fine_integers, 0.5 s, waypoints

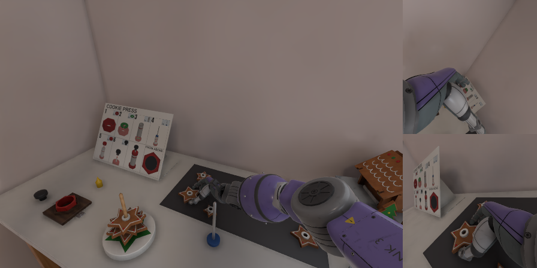R 723 -97 16, 24 74 -63, 95 -31 0, 43, tips 15 7 124, 15 86 125, 6 44 74, -10 40 66. L 483 240 594, 52 -76 -40, -83 -56 0, 96, tips 15 12 123, 21 -106 124, 4 -106 125, -13 -107 122. Base. Camera 168 -18 548, 88 -18 -44, -20 -98 0
72280,-9695,1553,-19832,-14347,-9501,4334,1527,683,12436,1511,8636,12539,643,4398,7380,-977,4015,6600,48254,23979,59414,20109,-10592,13120,9600,1502,1196,12309,2112,-10563,12425,395,-10617,12531,-1256,-10691,12154,0,0,0

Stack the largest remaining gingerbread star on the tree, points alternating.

72300,-9726,1537,-19884,-14305,-9502,3170,1547,1400,12438,1523,7685,12541,645,4409,7358,-980,4029,6581,48264,23983,59409,20120,-10576,13146,9600,1501,1196,12309,2112,-10563,12425,395,-10617,12531,-1257,-10692,12154,-19,-20,1
